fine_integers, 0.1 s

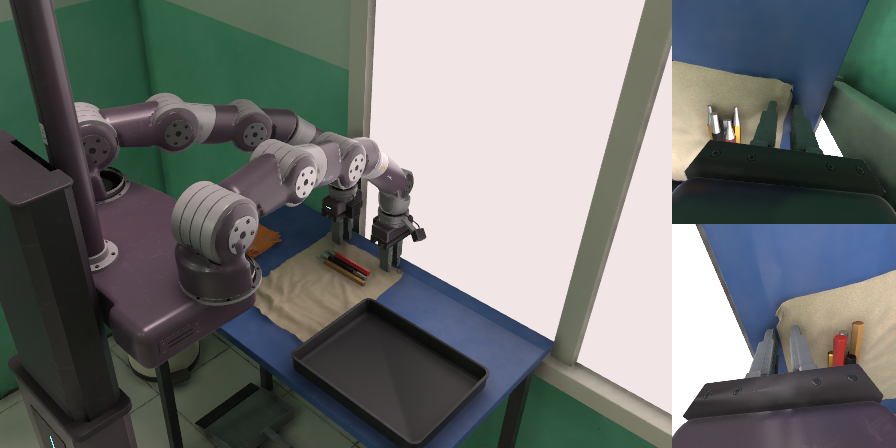R 595 -116 15, 0 0 -100, -100 -1 0, 21. L 593 37 16, 0 0 -100, 100 1 0, 22. Base. Camera -444 -913 1041, 60 56 -58, 69 -72 1
59519,-11621,1504,22256,-22104,2,2103,59282,3687,1591,22037,22341,-13,2200,0,0,0

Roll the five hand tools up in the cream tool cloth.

59533,-11598,1393,22262,-22112,18,2103,59251,3751,1422,22034,22338,-12,2200,2,9,0
